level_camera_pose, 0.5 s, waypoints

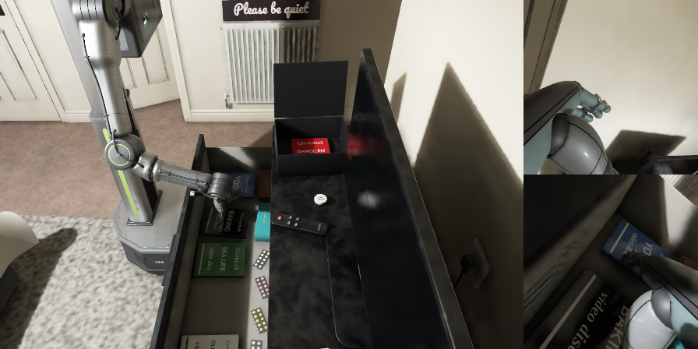R -183 1165 974, -3 98 -19, 5 19 98, 114, tips 18 -43 125, 32 171 115, 9 187 117, -21 172 116, -46 147 100. L 131 171 1466, -1 45 -89, -100 3 3, 114, tips 18 13 147, 25 -124 148, 5 -125 149, -15 -125 145, -33 -123 122. Camera 1898, -2 70 72, 100 3 0
R454791493497598481505519598114t500500500i500500500m500500500r500500500l500500500 L533543616499545411400503503114t500500500i500500500m500500500r500500500l500500500

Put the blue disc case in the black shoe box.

R454781493497598479504521598114m495498503
